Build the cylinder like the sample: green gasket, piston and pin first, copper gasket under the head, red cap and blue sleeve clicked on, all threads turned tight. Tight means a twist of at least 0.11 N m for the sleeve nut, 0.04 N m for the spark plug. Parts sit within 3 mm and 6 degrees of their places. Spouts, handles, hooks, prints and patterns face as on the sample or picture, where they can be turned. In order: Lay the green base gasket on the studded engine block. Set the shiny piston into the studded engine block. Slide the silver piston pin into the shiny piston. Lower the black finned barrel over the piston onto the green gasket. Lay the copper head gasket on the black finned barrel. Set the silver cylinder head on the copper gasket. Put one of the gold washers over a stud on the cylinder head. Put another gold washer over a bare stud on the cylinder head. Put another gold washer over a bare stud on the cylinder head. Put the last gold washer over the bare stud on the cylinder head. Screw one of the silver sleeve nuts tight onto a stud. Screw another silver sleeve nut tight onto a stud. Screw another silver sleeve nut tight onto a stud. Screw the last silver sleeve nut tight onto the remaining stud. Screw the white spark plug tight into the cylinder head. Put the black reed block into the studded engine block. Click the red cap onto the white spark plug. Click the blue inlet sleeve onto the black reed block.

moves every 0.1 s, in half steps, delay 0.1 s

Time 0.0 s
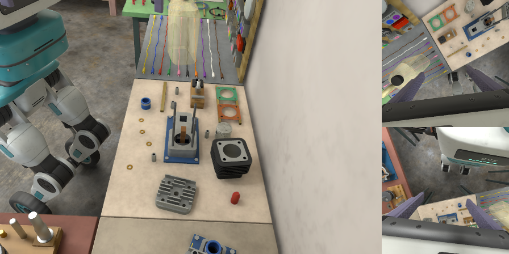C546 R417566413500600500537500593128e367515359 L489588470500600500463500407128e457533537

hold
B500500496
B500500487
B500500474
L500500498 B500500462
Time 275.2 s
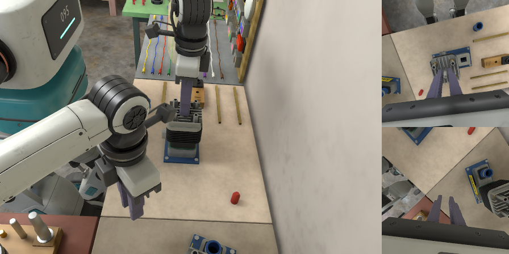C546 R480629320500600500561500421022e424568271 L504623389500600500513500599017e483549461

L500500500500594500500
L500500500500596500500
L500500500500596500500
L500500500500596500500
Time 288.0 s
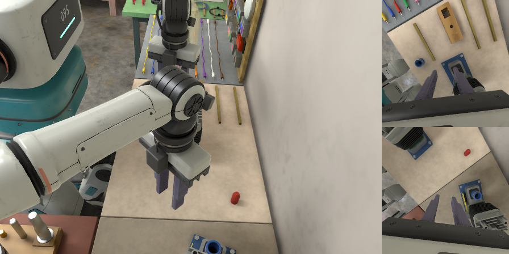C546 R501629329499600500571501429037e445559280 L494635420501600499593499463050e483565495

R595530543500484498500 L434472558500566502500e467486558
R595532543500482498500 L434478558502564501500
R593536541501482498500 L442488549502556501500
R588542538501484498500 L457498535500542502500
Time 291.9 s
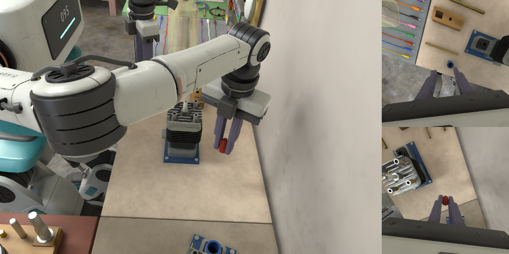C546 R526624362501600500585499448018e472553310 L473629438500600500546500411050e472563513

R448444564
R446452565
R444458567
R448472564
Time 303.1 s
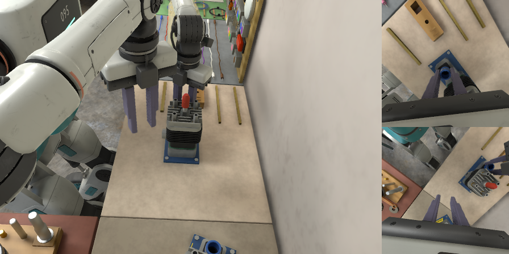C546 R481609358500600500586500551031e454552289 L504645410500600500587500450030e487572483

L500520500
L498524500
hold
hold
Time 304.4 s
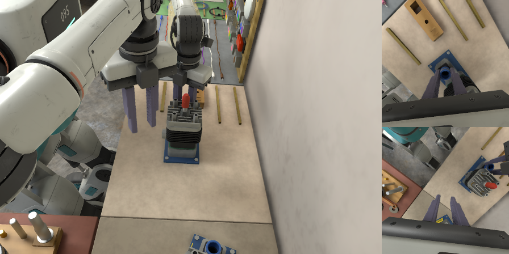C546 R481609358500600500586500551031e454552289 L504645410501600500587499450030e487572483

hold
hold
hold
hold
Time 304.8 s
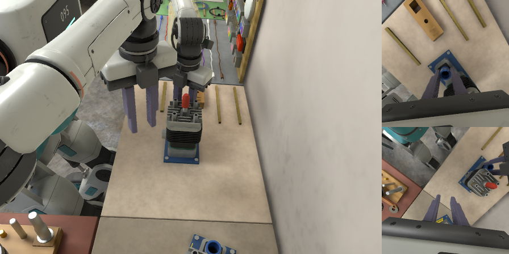C546 R481609358500600500586500551031e454552289 L504647410500600500587500450040e487573483

hold
L500496500
L498478500
L497456505500504500500
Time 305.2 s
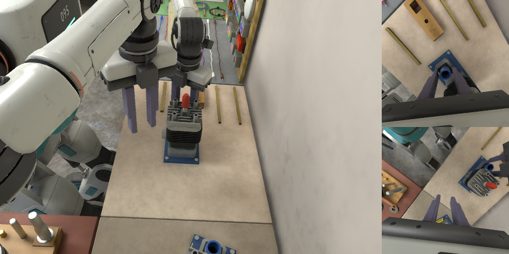C546 R481609358500600500586500551031e454552289 L504646410500600500587500450043e487573483

L489432515500516500500
L478416528500530500500
L467414541500546500500
L459420551500558500500
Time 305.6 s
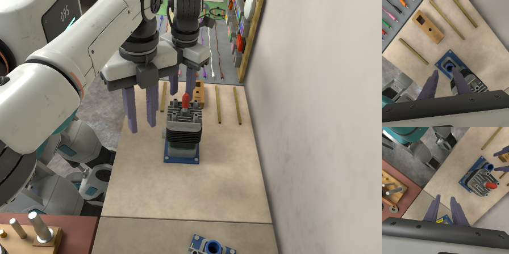C546 R481609358500600500586500551031e454552289 L501630415500600500577500436043e485566487

L455428559502564501500
L451436561502568501500
L451446561502570501500
L453456561502568501500e468486553
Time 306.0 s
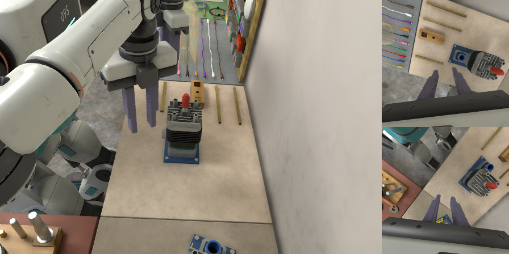C546 R481609358500600500586500551031e454552289 L491614428501600500536499407043e480560499

L461472551500556502500
L470488538500542502500
L484498520502522501500
L495500505502506501500
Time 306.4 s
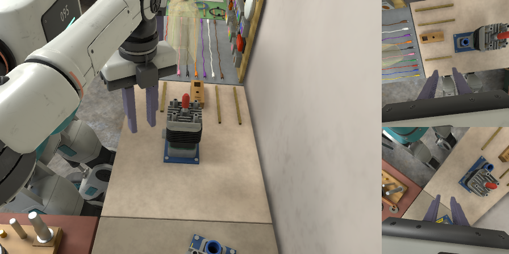C546 R481609358500600500586500551031e454552289 L483609438501600499499499400043e473559510

hold
hold
hold
hold
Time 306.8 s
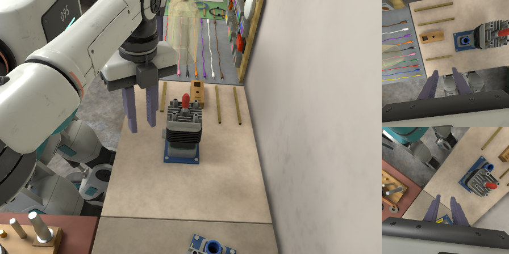C546 R481609358500600500586500551031e454552289 L483609438500600500498500400043e473559510

hold
hold
hold
hold
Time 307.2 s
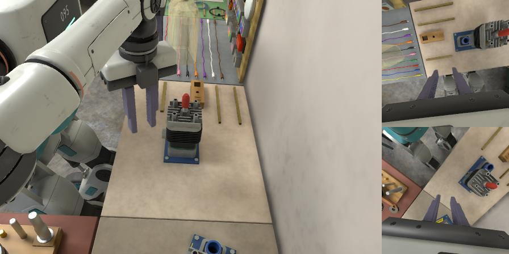C546 R481609358500600500586500551031e454552289 L483609438500600500498500400043e473559510

hold
hold
hold
hold
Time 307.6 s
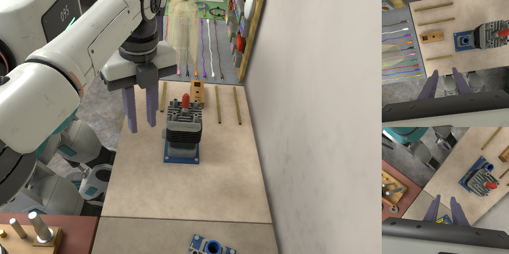C546 R481609358500600500586500551031e454552289 L483609438500600500498500400043e473559510

done
